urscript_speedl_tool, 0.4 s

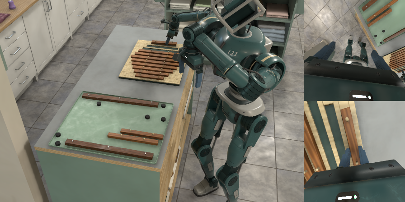R 94 1253 2213, -28 94 17, 23 -11 97, 25. L 146 850 1202, 0 100 0, -49 0 87, 110. Base. Camera 1297, -1 63 78, 100 1 0

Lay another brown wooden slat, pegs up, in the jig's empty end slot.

speedl(in_tool([0.012, -0.002, 0.016, -0.01, 0.02, 0.00]), a=5) # right
rq_move(254) # right
speedl(in_tool([0.000, 0.000, 0.000, 0.00, 0.00, 0.00]), a=5) # left
rq_move(0) # left
set_base([0.000, 0.000, 0.000])
